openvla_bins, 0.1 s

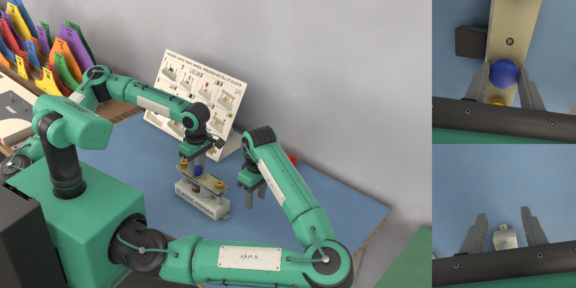R 113 159 1274, 0 80 59, -69 43 -58, 46. L -64 83 1471, -1 80 59, -69 43 -59, 39. Base. Camera 1924, 0 -81 -59

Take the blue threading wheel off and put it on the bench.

118 119 137 128 128 128 106 126 123 125 128 128 128 67 128 128 128
